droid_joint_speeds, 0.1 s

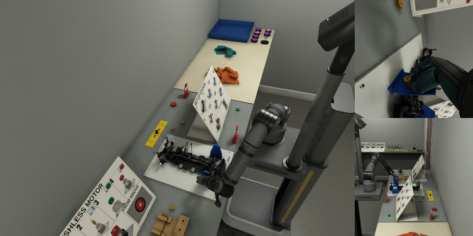R joints -80 53 -10 85 -42 70 86, 305 341 54, 1 -58 -81, 100 -1 2, 1, tips 9 30 103, 18 50 105, 6 37 56. Torso joints 585. Base. Camera 133 944 1066, 32 -66 -68, -92 -39 -6

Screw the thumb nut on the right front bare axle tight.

[-0.62, 0.71, -0.36, -0.22, -0.30, 0.61, 1.15, 1.00, 0.000, 0.000, 0.000, 0.000, 0.000, 0.000, 0.000, 0.000, 0.000, 0.000, 0.000, 0.000, 0.00]
